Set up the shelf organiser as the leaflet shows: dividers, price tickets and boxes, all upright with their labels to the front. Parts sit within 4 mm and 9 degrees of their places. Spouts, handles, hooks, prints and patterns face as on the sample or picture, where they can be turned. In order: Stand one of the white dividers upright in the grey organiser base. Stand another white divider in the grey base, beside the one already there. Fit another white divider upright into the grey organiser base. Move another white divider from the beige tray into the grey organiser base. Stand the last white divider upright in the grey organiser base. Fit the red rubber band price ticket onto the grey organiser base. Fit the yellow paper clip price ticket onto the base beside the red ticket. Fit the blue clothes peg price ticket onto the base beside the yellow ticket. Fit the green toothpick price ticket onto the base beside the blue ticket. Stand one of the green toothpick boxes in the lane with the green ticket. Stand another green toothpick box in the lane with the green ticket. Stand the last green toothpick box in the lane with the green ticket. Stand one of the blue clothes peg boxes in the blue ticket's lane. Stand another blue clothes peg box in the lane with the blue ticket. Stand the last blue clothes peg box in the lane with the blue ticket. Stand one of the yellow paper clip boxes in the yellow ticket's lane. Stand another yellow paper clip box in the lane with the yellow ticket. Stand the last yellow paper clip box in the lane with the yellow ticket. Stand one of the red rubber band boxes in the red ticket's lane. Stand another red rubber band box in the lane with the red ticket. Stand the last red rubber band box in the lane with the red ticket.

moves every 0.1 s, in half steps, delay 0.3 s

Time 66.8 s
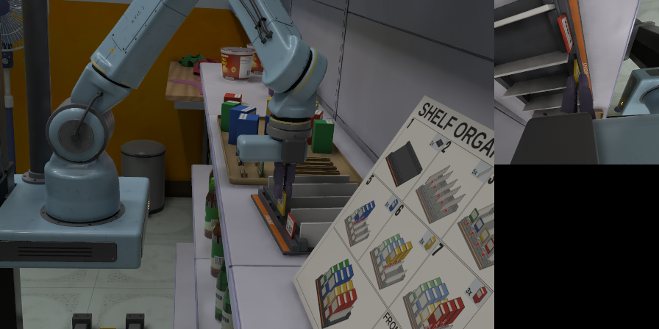C519 R519590480500600499402500481004e478499538

R502512500
R502518498
R500522500
R500522500
R500518500
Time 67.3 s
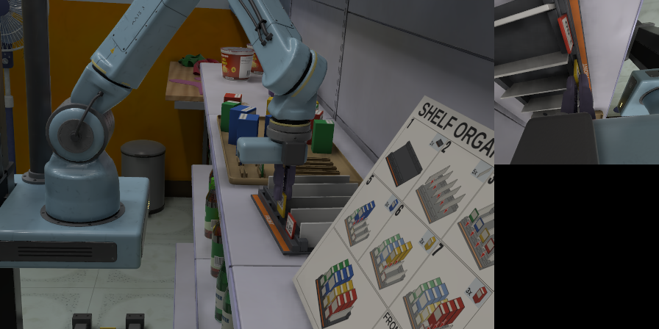C519 R519592480500600499402500480004e478499538

R500510500
hold
hold
hold
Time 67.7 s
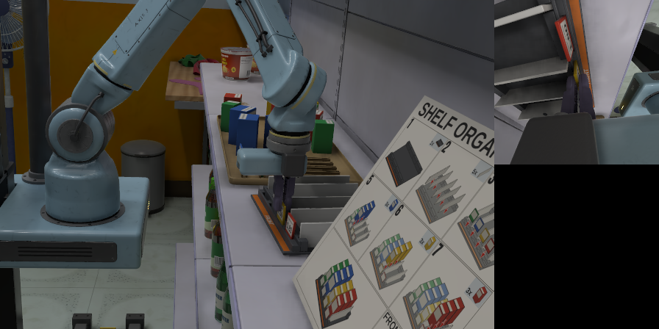C519 R519596480500600500402500480004e481501537

R500492500496500499500
R500486500492500499500
R500490500
R500496498
hold
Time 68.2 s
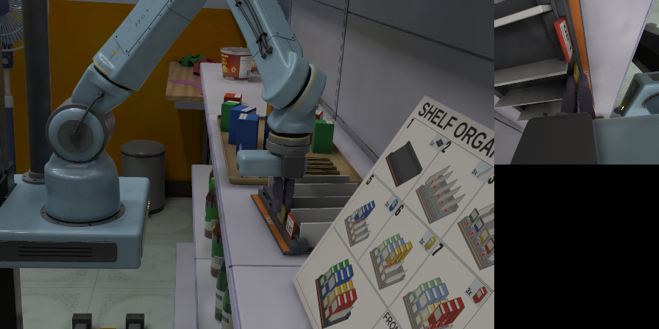C519 R519596480501600498402500480004e480501537

hold
R500508500502500500500
R500516498
R500520498502502500500
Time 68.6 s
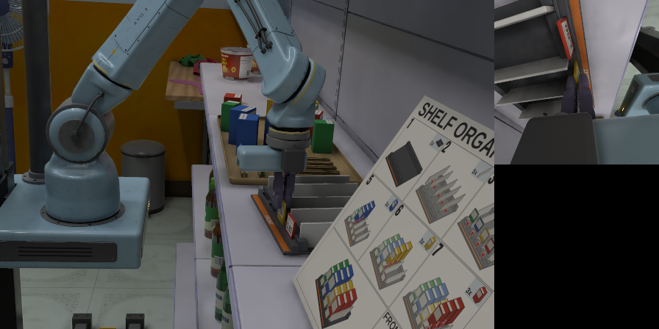C519 R519595480501600496402500480004e480500538

R500518500
R500518500500500500500
hold
hold
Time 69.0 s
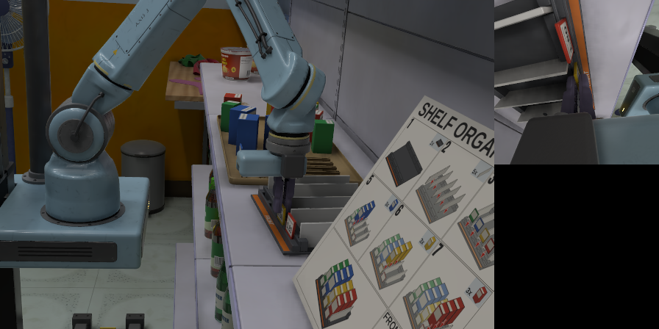C519 R519597479501600498402500480004e481501537

R502506502
R502490502504500503500
R502466502511500504500
R500446502520500504500
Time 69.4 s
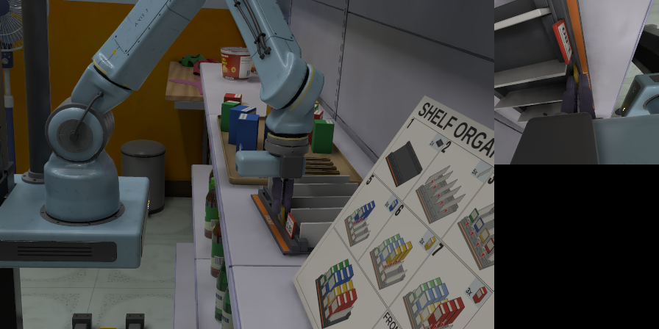C519 R519597479501600498402501480004e481501537

R500460502518500503500
hold
R500510500
R500520500
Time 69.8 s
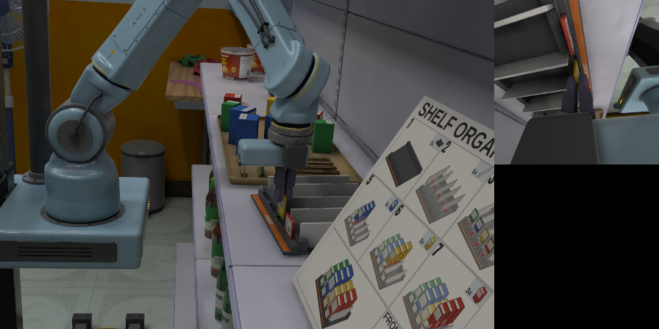C519 R519590480499600505402500480004e479500535

R500516500502500500500
hold
hold
R500500500493500497500
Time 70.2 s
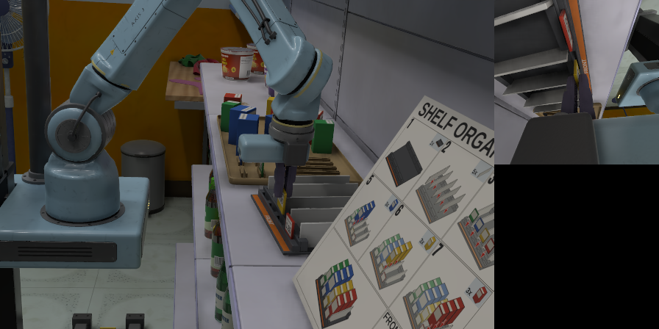C519 R519590480498600509402500480004e479500534

R500498498487500495500
R498496500484500497500
R500500498482500497500
hold
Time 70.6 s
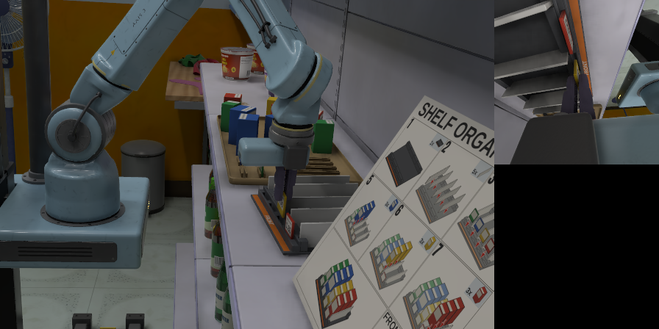C519 R519591480499600508402500480004e479500534

R500500500496500499500
hold
hold
R500506500
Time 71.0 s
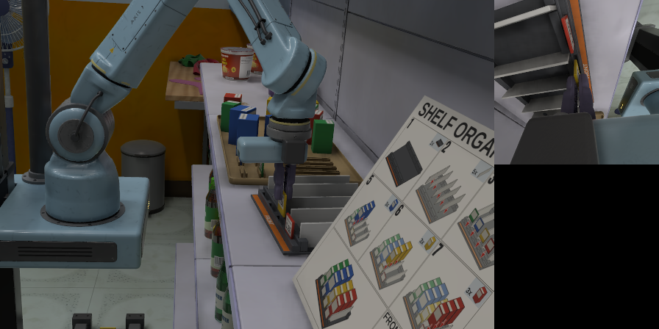C519 R519591480501600497402501480004e477499538

R500512500
R500518500e514510503
R500522500
R500522500
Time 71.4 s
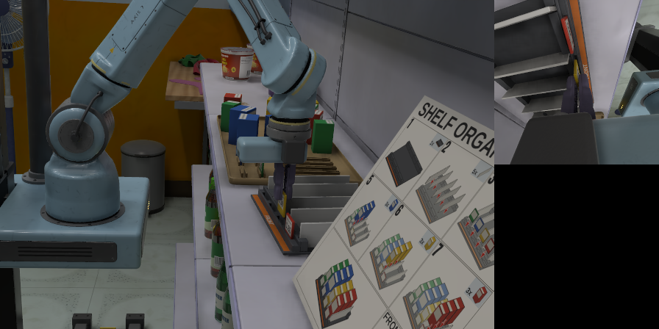C519 R519591480501600497402501480004e478499538

R500516500
R500510500
hold
hold
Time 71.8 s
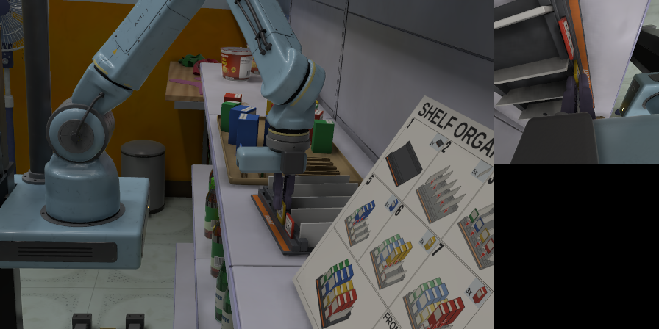C519 R519596480501600497402500480004e480501538

R500502500500500502510
hold
hold
hold
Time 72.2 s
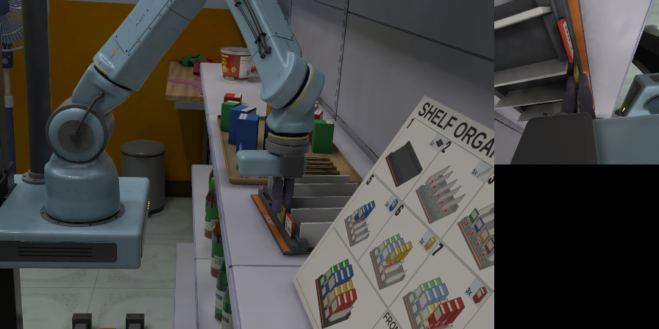C519 R519597480501600497402501480004e481501538

R502496500
R506488501
R503472505
R496456509
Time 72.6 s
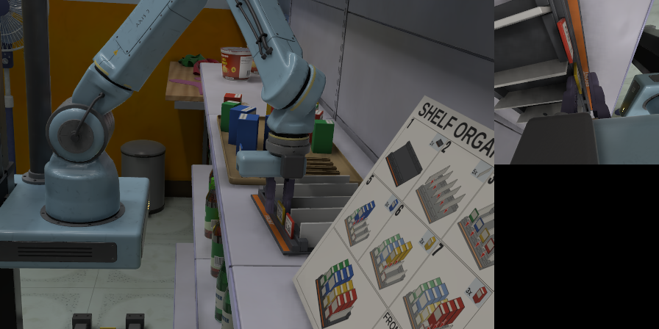C519 R519597480500600497402500480016e481501538

R480458531
R460476560500502500500
R447490586500504500500
R442498601502504500500
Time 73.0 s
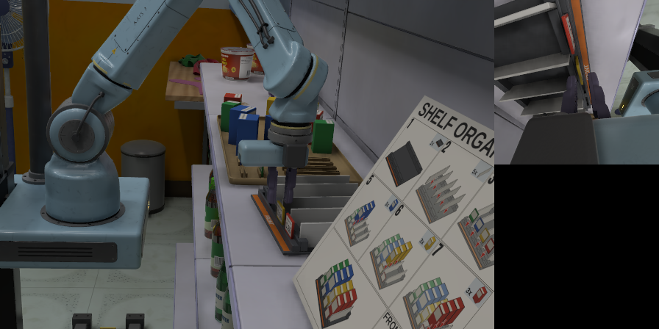C519 R519591481500600497402500480016e478499539

R447500610502504500500e403462520
R454500613502504500500e396464499
R464500617502504500500e404472490
R473500621500504500500e424482492
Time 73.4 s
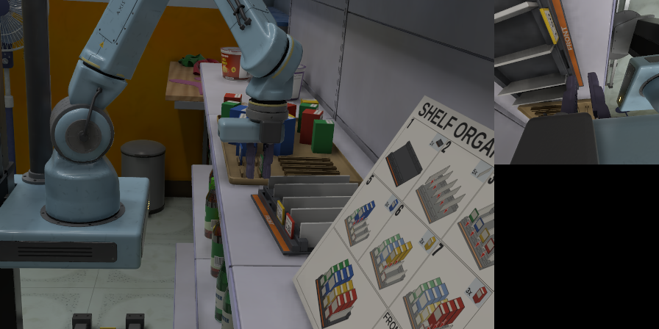C519 R509588497501600498402500482016e462491547

R482500627500504500500
R490498628502504500500
R501504626502506500500
R509514624502506500500
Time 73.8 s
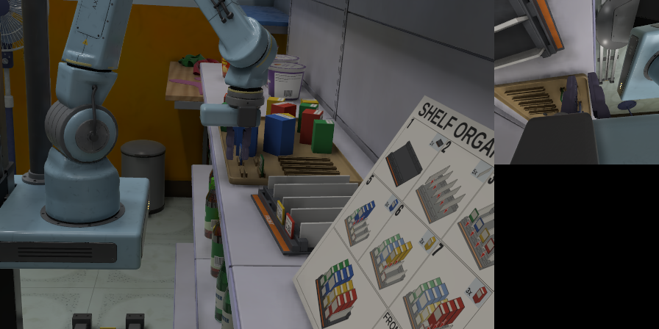C519 R501588523501600498401501486016e442485547

R514520610
R513514580502502500500
R512504547502502500500
R506500520
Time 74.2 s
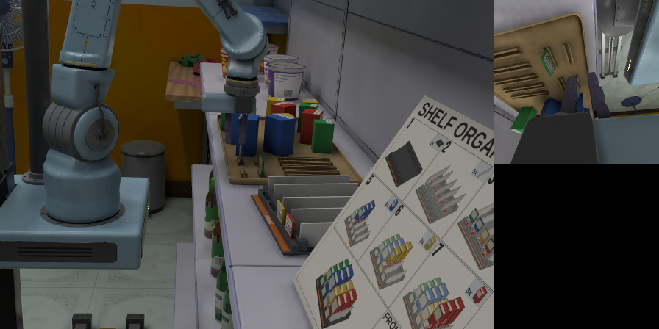C519 R500589550501600499401501489016e439484550

hold
hold
hold
hold
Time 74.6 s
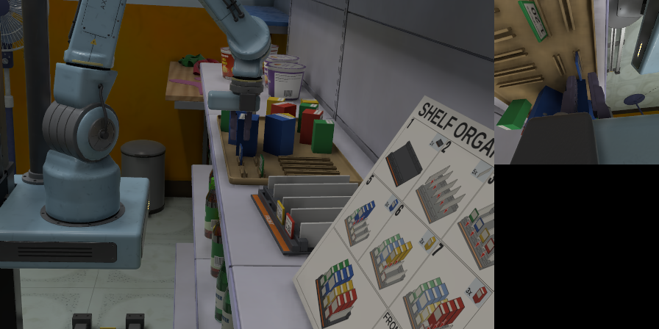C519 R502591562501600500400501490016e441486557

R500512498
R500524498
R498530500
R496528499
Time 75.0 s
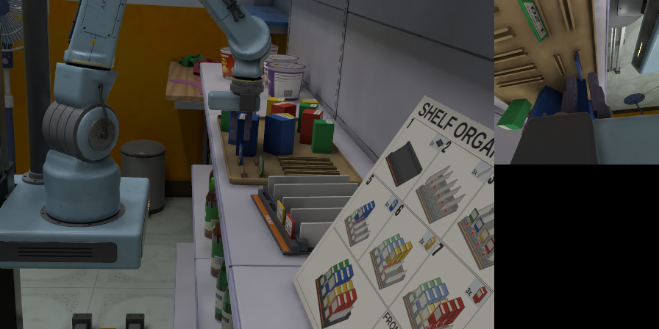C519 R502591562501600500400501490016e441486556

R496518499
R500506500
hold
R500500500502500500484
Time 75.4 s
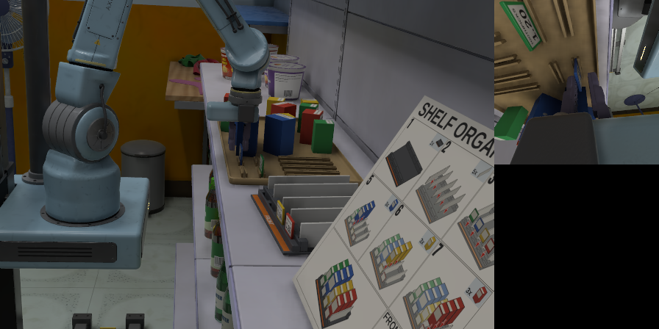C519 R502597562501600500400500490016e445487560

hold
hold
hold
hold
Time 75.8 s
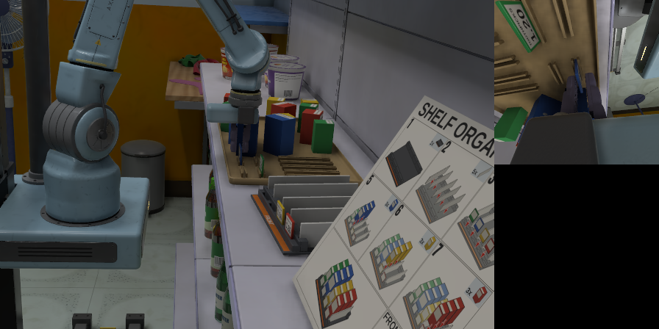C519 R502597562500600501400500490007e446487560

hold
R500482500
R500464498
R502440488
R507424473
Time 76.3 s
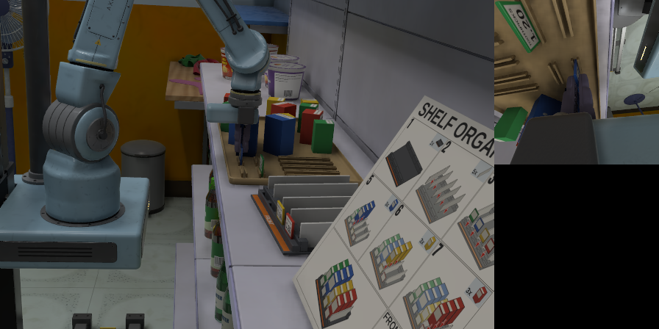C519 R502597562500600501400500490004e446487560

R513432441498498500500
R519456412498496500500
R524480393500494500500
R525494380500494502500
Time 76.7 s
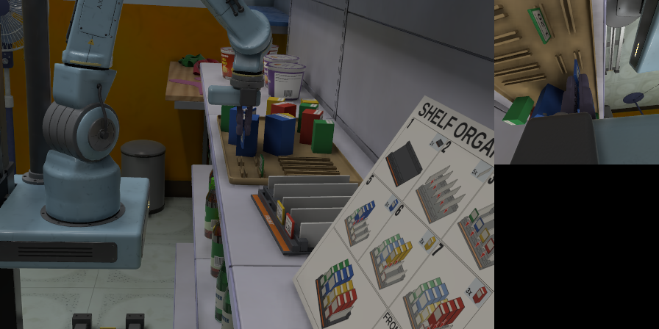C519 R503585559500600501400501490004e438484552

R525502379500496500500
R525502379498496500500
R525500377498494500500e566516508
R527502379500494500500
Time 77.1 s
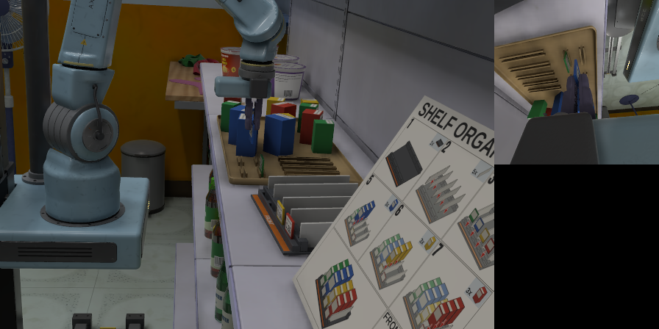C519 R507579537500600501401500486004e439484547

R525504387500496500500
R521508398498496500500
R514526427
R508546459500498500500
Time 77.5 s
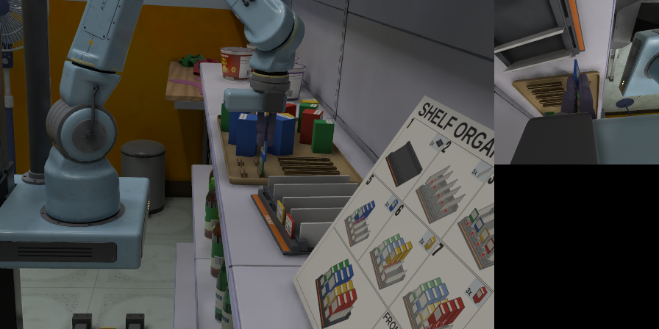C519 R512579511500600500402500483004e453488548

R503550482
R501540496
R500522502
hold
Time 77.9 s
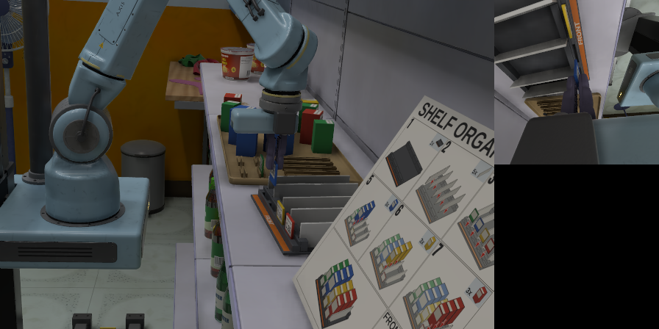C519 R516585494500600500402500480004e466492544

hold
hold
R502506500
R504512501
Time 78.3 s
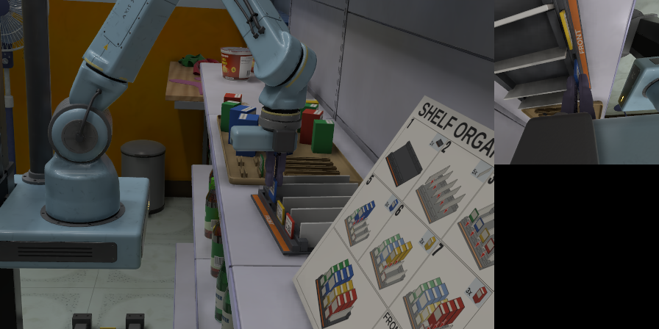C519 R516590493500600500402500480004e469494543

R502518500
R500522500
R500522500
R500518500
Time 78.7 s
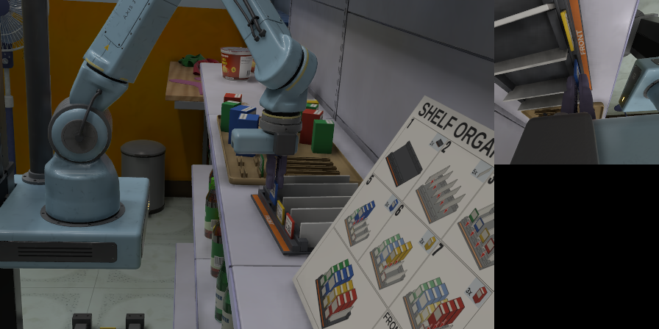C519 R516592494500600500402500480004e470495543

R500512500
hold
hold
hold
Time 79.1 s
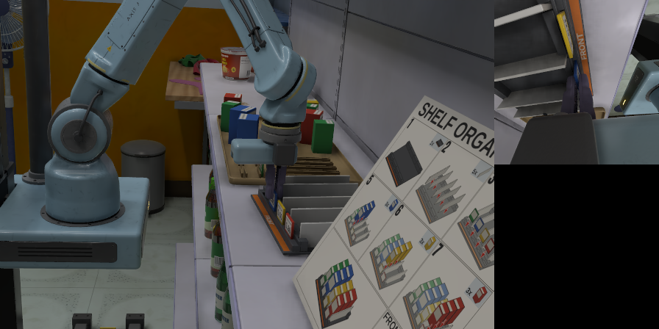C519 R516596494500600500402500480004e473496543

hold
R500500500498500498510
hold
R498500500500500500500
hold
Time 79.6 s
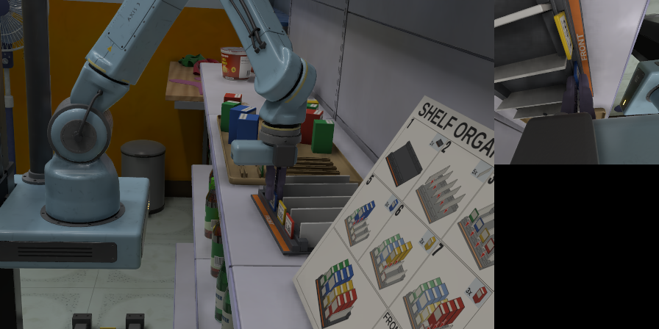C519 R516597494500600500402500480004e473496542

R502496500
R506490501
R505474505
R502454513
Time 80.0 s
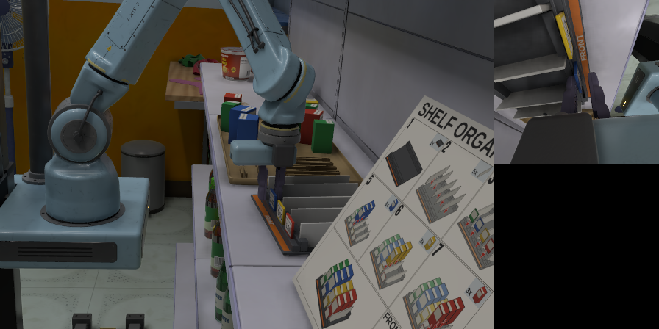C519 R516597493501600499402501480016e473496543

R498452532
R497466560500504500500
R494482586500506500500
R490492606500506500500
